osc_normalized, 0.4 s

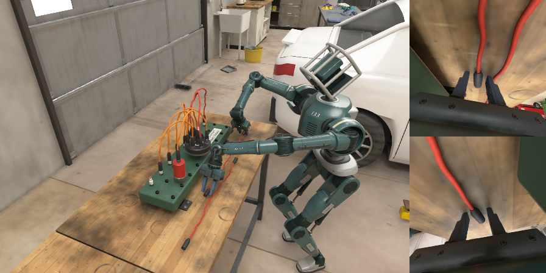R 375 -298 16, -34 -36 -87, 74 -68 0, 39. L 693 199 15, 33 36 -87, -73 68 0, 36. Base. Camera 853 1259 990, -12 -84 -53, -99 16 -2

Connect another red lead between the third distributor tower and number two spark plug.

[-0.001, 0.000, -0.001, 0.000, 0.000, 0.000, 1.00, 0.000, -0.002, -0.008, -0.002, 0.000, 0.012, 1.00, 0.000, 0.000, 0.000]
